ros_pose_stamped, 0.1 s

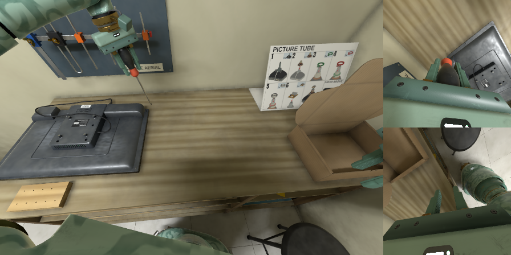R 355 -326 968, -1 1 -100, -100 0 1, 30. L 590 308 998, -2 -19 -98, -79 60 -10, 35. Base. Head 11 53. Camera 184 15 1262, 59 12 -80, 20 -98 0
right_pose: {position: {x: 0.3551, y: -0.3257, z: 0.9677}, orientation: {x: -0.707, y: 0.707, z: 0.007, w: 0.002}}
right_gripper: {position: 0.0298}
left_pose: {position: {x: 0.5901, y: 0.3077, z: 0.9976}, orientation: {x: 0.440, y: -0.893, z: 0.081, w: 0.050}}
left_gripper: {position: 0.0346}
base: {forward: 0.0000, left: 0.0000, turn_left: 0.000}
head: {pan: 0.200, tilt: 0.921}

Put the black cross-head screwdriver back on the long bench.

right_pose: {position: {x: 0.3679, y: -0.2817, z: 0.9702}, orientation: {x: -0.706, y: 0.706, z: 0.042, w: 0.035}}
left_pose: {position: {x: 0.5719, y: 0.2724, z: 0.9977}, orientation: {x: 0.482, y: -0.863, z: 0.119, w: 0.096}}
left_gripper: {position: 0.0000}
